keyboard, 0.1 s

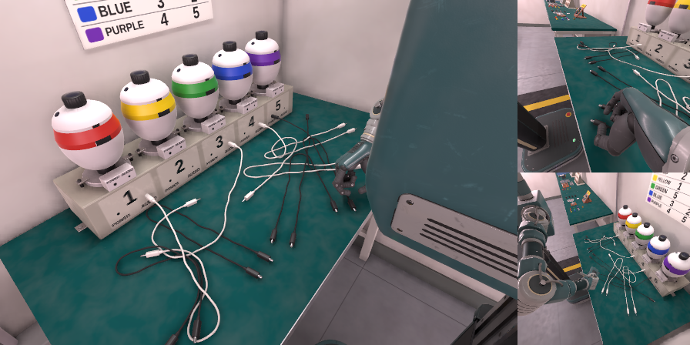R 226 504 525, 6 88 -48, -99 0 -13, 10, tips 17 30 107, 17 64 108, 7 44 74, -10 40 66, -21 39 60. Base. Camera 538, -2 62 78, 100 3 0

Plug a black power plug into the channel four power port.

> a1 f4 w1
